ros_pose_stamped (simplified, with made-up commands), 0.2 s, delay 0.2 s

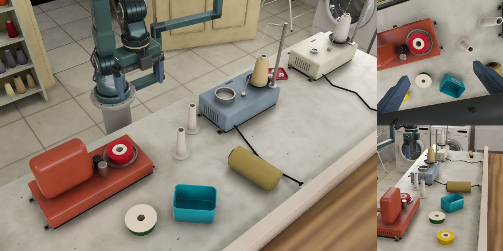R 363 -65 319, 0 0 -100, 0 100 0, 110. Camera 1049 -424 896, -58 44 -69, 60 80 1
pose: {position: {x: 0.3626, y: -0.0651, z: 0.3193}, orientation: {x: 0.000, y: -1.000, z: 0.000, w: 0.000}}
gripper: {position: 0.1100}

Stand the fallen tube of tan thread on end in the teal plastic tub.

pose: {position: {x: 0.3753, y: -0.0508, z: 0.3133}, orientation: {x: 0.000, y: -1.000, z: 0.000, w: 0.000}}
